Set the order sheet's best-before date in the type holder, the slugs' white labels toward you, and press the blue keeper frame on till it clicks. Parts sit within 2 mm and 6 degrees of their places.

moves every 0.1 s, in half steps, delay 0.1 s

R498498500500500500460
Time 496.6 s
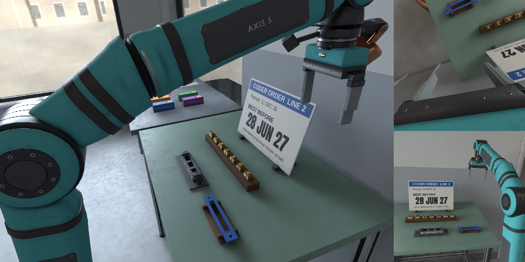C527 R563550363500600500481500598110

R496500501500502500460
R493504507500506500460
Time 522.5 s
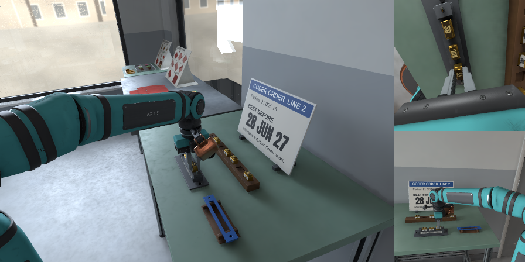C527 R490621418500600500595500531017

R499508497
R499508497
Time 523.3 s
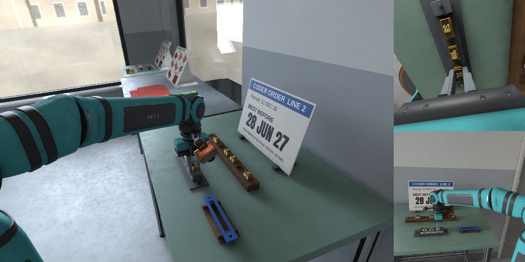C527 R490623418500600500595500531017

R499498497500500500519
hold
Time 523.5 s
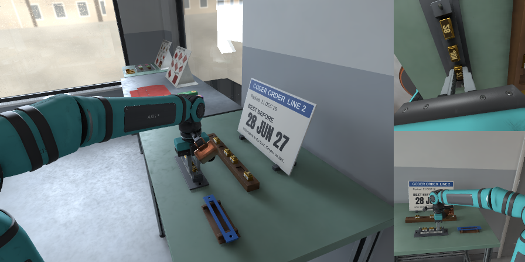C527 R490623418500600500595500531018

hold
hold
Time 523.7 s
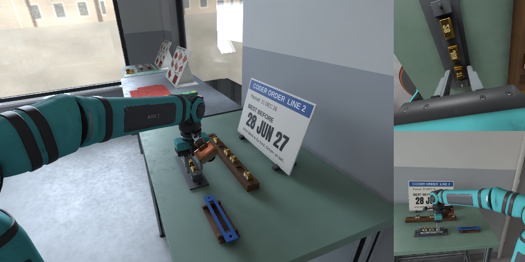C527 R490623418500600500595500531036

R499494497500500500516
R499488497
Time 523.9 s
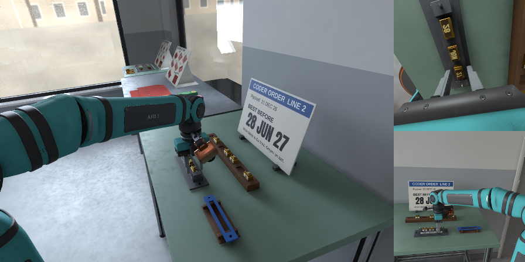C527 R490623418500600500595500531053

R499474497
R499458497
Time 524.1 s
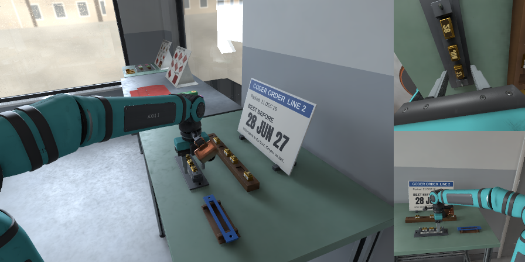C527 R490622418500600500595500531052

R502454488
R507462471
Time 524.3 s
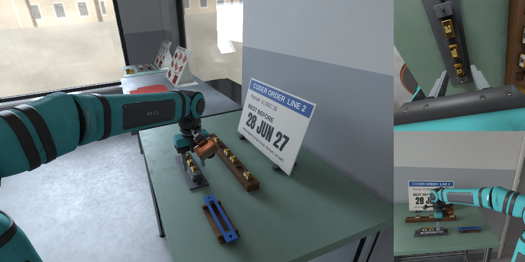C527 R490618417500600500595500531052

R517476442
R526488412
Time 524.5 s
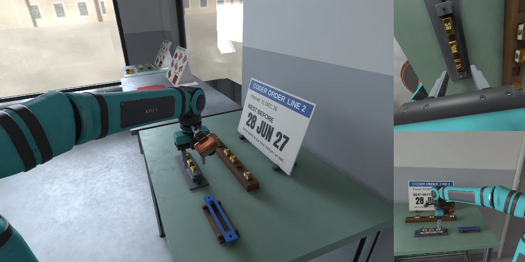C527 R492616412500600500595500531052

R533494385
R540496370
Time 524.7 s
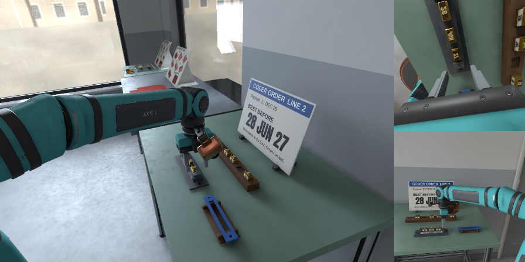C527 R495615402500600500595500531052

R542498362
R542498360
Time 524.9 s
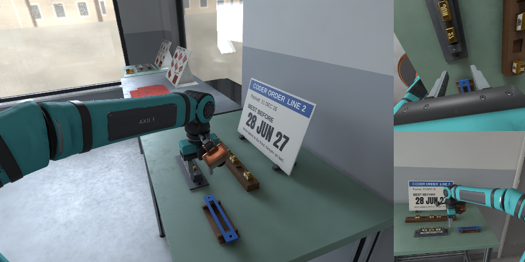C527 R498615394499600501595500531052

R541500364
R539504372
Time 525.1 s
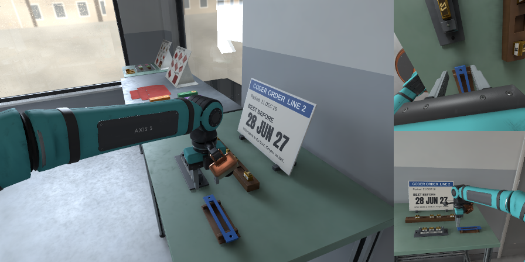C527 R502615382499600501595500531052

R531510395
R522520423
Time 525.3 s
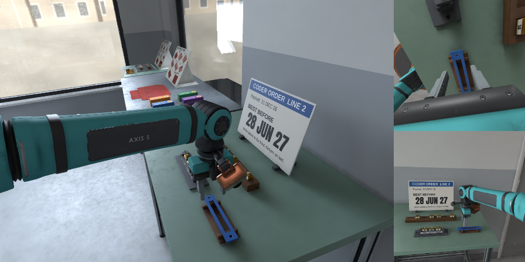C527 R505616372499600501595500531052

R513524454
R507526477
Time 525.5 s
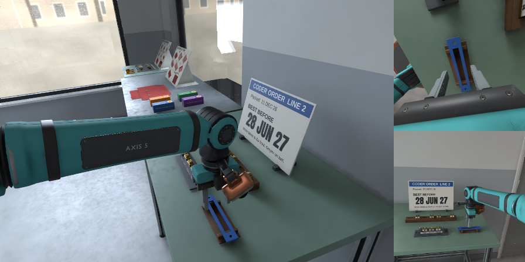C527 R506618367499600501595500531052

R501522490
R499514497
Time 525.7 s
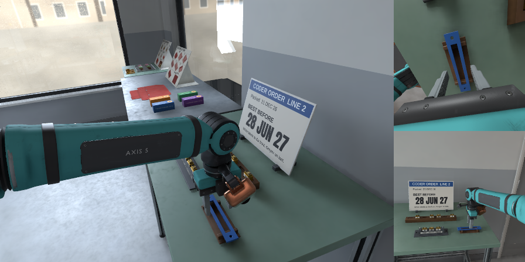C527 R507620366500600500595500531052

R498506499
hold
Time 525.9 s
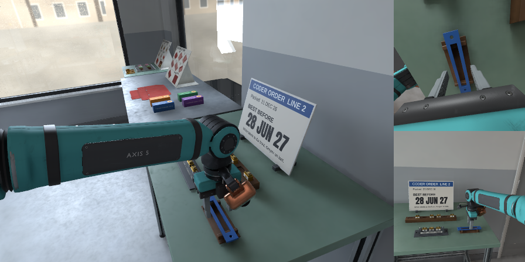C527 R507621366500600500595500531052

hold
hold
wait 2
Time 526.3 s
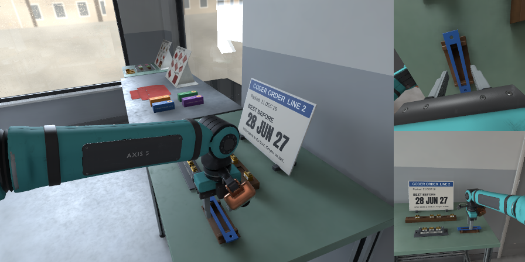C527 R507621366500600500595500531052

hold
R497500501
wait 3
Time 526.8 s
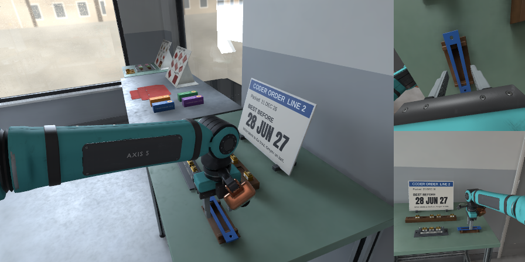C527 R507622366500600500595500531052

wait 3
R498502499
R500506500
R500516500
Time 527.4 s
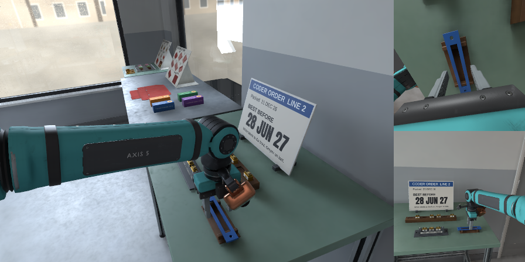C527 R507622366500600500595500531052

R500524500
R498524499
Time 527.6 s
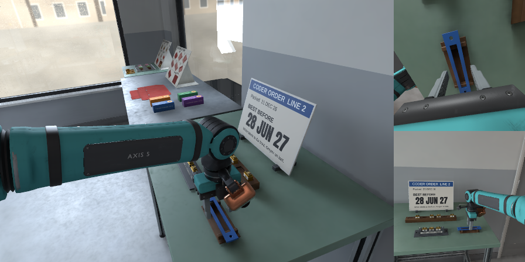C527 R507623366500600500595500531052

R498518499
hold
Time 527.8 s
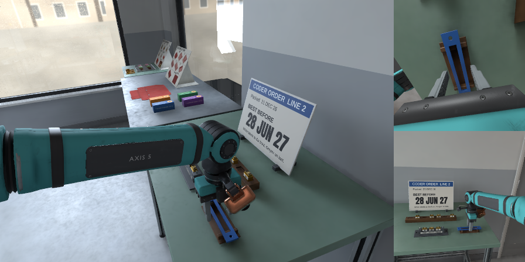C527 R507626366500600500595500531052

hold
hold
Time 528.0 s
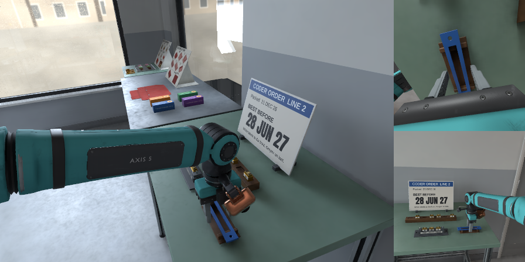C527 R507627366500600500595500531052

R498498499501500498460
R498498499501500498460
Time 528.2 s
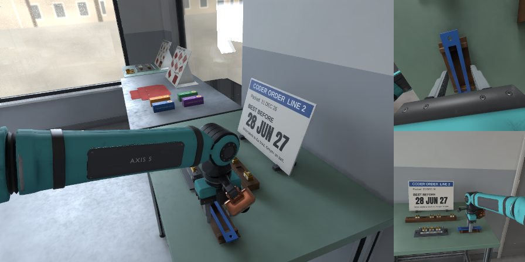C527 R507627366500600500595500531049

R498498499500500500460
R498498499500500500469
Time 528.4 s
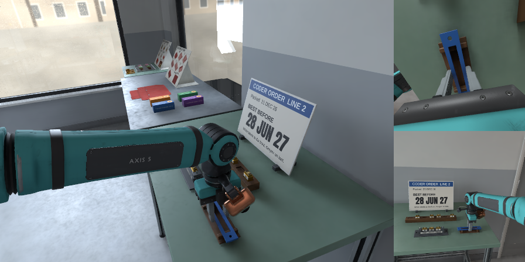C527 R507627366500600500595500531031

hold
hold
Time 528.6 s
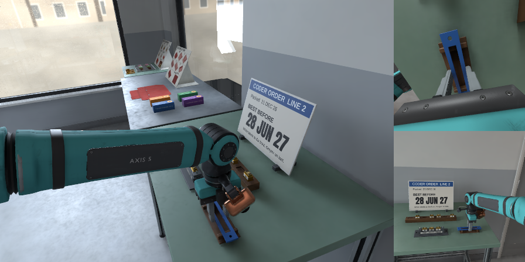C527 R507627366500600500595500531031

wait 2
R498492499
R498482499
R497462503
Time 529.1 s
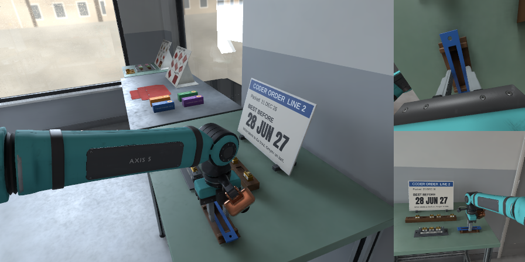C527 R507626366500600500595500531031

R495448509
R489446528
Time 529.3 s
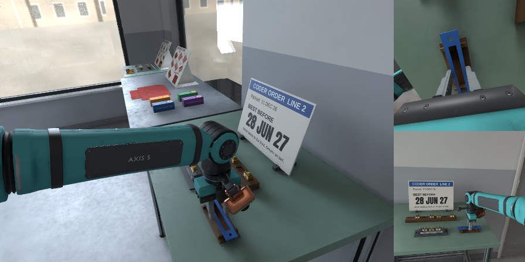C527 R507623367500600500595500531031

R481456553
R472472588
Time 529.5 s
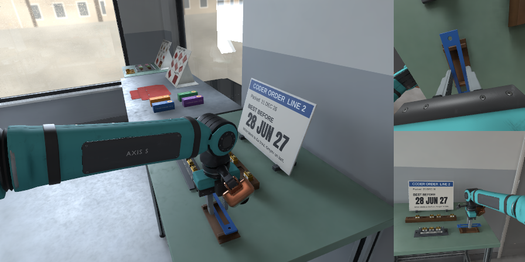C527 R506618369501600500595499530031

R461486614
R456494631
